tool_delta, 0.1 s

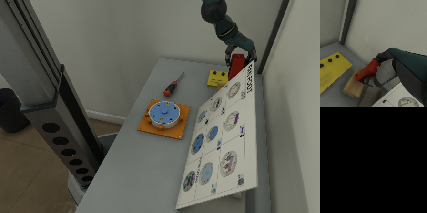R 266 438 640, 2 99 10, 98 0 -18, 42, tips 15 18 125, 24 74 126, 6 75 126. Base. Camera 632, -4 71 70, 100 5 0

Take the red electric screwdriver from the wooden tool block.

R500500500500500500482t500503500i500496500m500496500 B500500500
